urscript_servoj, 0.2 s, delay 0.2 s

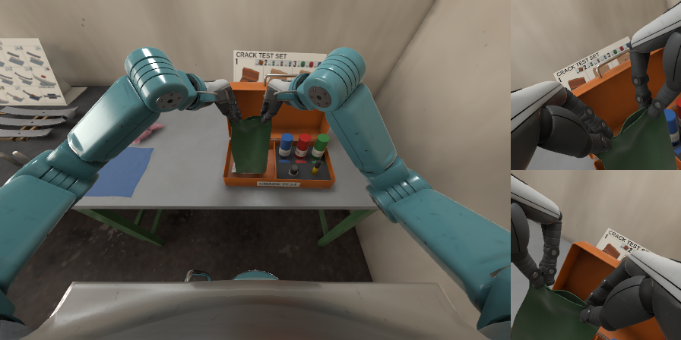R joints 55 15 -38 115 29 -93 54, 515 -25 1107, 12 36 -92, 98 11 17, 0, tips 15 38 125, 19 51 126, 5 51 126. L joints 64 30 -50 118 39 -83 65, 514 56 1107, 13 -35 -93, -98 10 -17, 0, tips 16 -40 125, 25 -49 125, 4 -51 125. Torso joints 353. Base. Head 0 54. Camera 126 0 1399, 58 0 -81, 0 -100 0
servoj([0.9535, 0.2637, -0.6691, 2.0156, 0.4983, -1.6168, 0.9367]) # right
rq_move(255) # right
set_thumb([0.015, 0.038, 0.125]) # right
set_index([0.019, 0.051, 0.126]) # right
set_middle([0.005, 0.051, 0.126]) # right
servoj([1.1123, 0.5277, -0.8667, 2.0601, 0.6869, -1.4533, 1.1275]) # left
rq_move(255) # left
set_thumb([0.016, -0.040, 0.125]) # left
set_index([0.025, -0.049, 0.125]) # left
set_middle([0.004, -0.051, 0.125]) # left
set_torso([0.353])
set_base([0.000, 0.000, 0.0000])
set_head([0.0011, 0.9479])

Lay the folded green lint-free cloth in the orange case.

servoj([0.9060, 0.2706, -0.6825, 1.9383, 0.4855, -1.5252, 0.9032]) # right
rq_move(253) # right
set_thumb([0.017, 0.063, 0.116]) # right
set_index([0.020, 0.034, 0.119]) # right
set_middle([0.005, 0.043, 0.122]) # right
servoj([1.0623, 0.5213, -0.8872, 1.9795, 0.6617, -1.3717, 1.0885]) # left
set_thumb([0.017, -0.064, 0.116]) # left
set_index([0.019, -0.035, 0.119]) # left
set_middle([0.005, -0.044, 0.122]) # left
